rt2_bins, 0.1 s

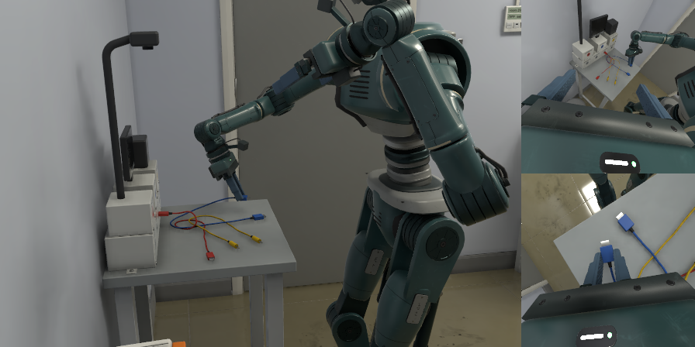R 376 -248 56, -39 14 -91, 32 95 1, 20. L 316 280 447, 45 -74 -50, -84 -54 3, 110. Base. Camera 554 1237 576, -15 -94 -29, -99 17 -2

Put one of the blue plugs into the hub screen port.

0 131 128 130 128 128 113 255 128 128 128 128 128 128 0 128 128 128
